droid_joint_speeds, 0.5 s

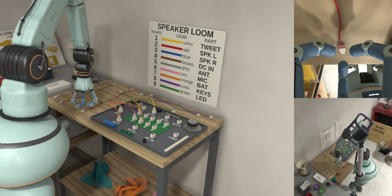R joints -23 33 129 -3 17 146, 313 149 26, -7 -1 -100, -50 -87 4, 25, tips 0 -21 133, 18 10 132, -18 10 132. Torso joints 306. Base. Camera -412 -900 603, 69 61 -39, 67 -74 2

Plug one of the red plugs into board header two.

[0.00, 0.05, -0.01, 0.01, -0.03, -0.18, 0.82, 0.000, 0.000, 0.000, 0.000, 0.000, 0.000, 0.000, 0.000, 0.000, 0.000, 0.000, 0.000, 0.000]
